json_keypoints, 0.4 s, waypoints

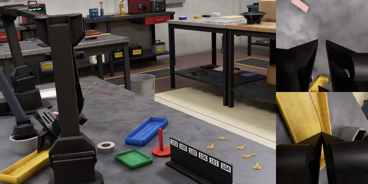R 30 -138 39, -47 44 -77, -43 64 63, 0. L 200 209 166, -1 -2 -100, 89 -46 0, 13. Camera -95 -1285 497, 35 90 -26, 92 -38 -6
{"right": {"points": [85.5, -191.5, 130.5, 33.9, -144.8, 32.2, 25.2, -132.0, 44.9]}, "left": {"points": [201.4, 212.2, 285.9, 214.8, 201.7, 166.0, 185.5, 216.8, 165.9]}}

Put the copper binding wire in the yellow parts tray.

{"right": {"points": [86.0, -191.7, 119.7, 34.4, -144.6, 21.7, 25.9, -131.6, 34.4]}, "left": {"points": [201.2, 212.4, 285.9, 214.8, 201.8, 166.0, 185.5, 216.8, 165.9]}}
